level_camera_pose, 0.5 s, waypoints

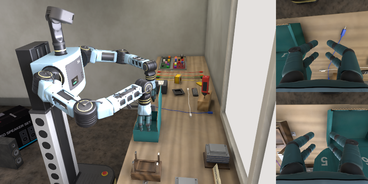R -1 654 996, 0 100 0, 16 0 99, 38, tips 19 -27 131, 19 27 132, -19 27 132, -19 -27 131. L 45 663 1321, 0 100 0, 25 0 97, 21, tips 19 20 131, 19 -18 130, -19 -17 130, -19 18 130. Base. Camera 776, -3 42 91, 100 6 0
R500663499500600500516500599038t500500500i500500500m500500500r500500500 L511666580500600500525500597021t500500500i500500500m500500500r500500500 B500500500

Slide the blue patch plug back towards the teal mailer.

R500664499500600500516500599038i500500499m500500499 L512685604500600500537500593028t500502501i500495501m500496501r500505501
